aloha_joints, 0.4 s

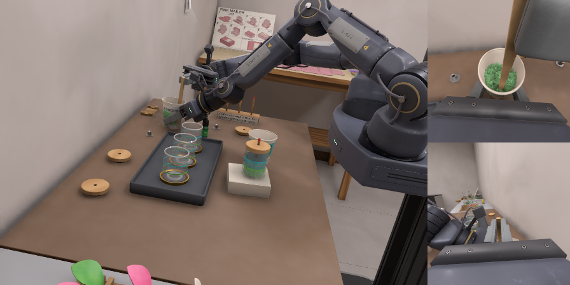R joints 42 85 61 70 16 44 -118, 645 -61 158, 32 95 2, 94 -33 6, 9. L joints -45 84 -41 80 -4 -19 33, 672 -55 29, 78 -21 -59, -26 -97 0, 52. Torso joints 557. Base. Camera 420 1112 462, 9 -92 -39, -98 -14 12
[-0.783, 1.462, -0.707, 1.394, -0.066, -0.327, 0.568, 0.47, 0.730, 1.482, 1.069, 1.229, 0.273, 0.759, -2.061, 0.08, 0.557, 0.000, 0.000, 0.000]

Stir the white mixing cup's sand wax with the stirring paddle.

[-0.782, 1.462, -0.707, 1.393, -0.067, -0.326, 0.568, 0.45, 0.586, 1.457, 1.000, 1.064, 0.275, 0.785, -1.911, 0.00, 0.557, 0.000, 0.000, 0.000]
